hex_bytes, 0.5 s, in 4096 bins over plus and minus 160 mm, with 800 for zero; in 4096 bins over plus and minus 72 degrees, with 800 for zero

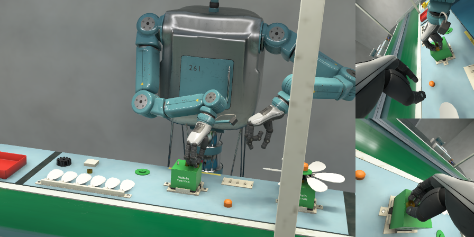R 96 712 1701, 0 100 0, -65 0 -76, 11, tips 13 34 123, 24 61 125, 6 59 124. L 286 607 1617, 0 100 -1, 97 0 25, 16, tips 15 -25 124, 16 -68 125, 7 -44 74. Base. Camera 810, 1 31 95, 100 -5 0

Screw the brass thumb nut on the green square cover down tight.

8038037EC800801743D4D78374A82981A872819800855814800800800800800800D81800800800800800800800800800800800800
